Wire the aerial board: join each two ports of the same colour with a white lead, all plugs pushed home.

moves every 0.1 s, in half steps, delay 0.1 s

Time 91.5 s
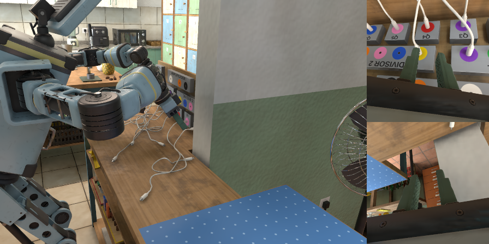C521 R505598492555582515474500597028e454560409 L480597615556583502497499600028e379561649

R527530495500514500500 L519496387500530500500e547500466
R528530494500514500500 L519494387500528500500e550500461
R528532494500514500500 L520496385498528499500e551498456
R528532494500514500500 L522500386498528499500
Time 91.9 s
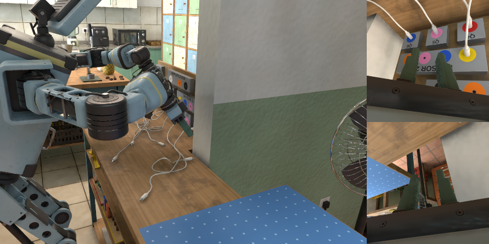C521 R511605491556582508485500599028e457561412 L483596590555583490519500598028e390560641

R528530494501514498500 L522500386499530497500
R527532495500514500500 L521502388501530498500
R527530495500516500500 L521502388500530500500e547500440
R524530496500516500500 L522504386500530500500e547500433
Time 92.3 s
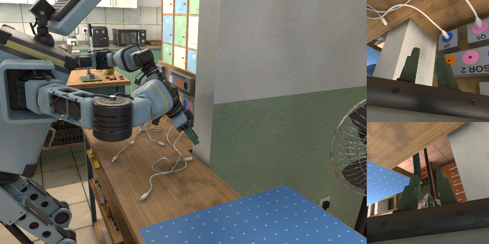C521 R517612490557582502496500600028e459564415 L488596565552582478540499592028e401561630

R522528495500514500500 L522506386498532499500e545504429
R520528494500514500500 L521506388498536499500
R519528496500514500500 L520508392498536499500
R517530496500512500500 L517512397498534499500
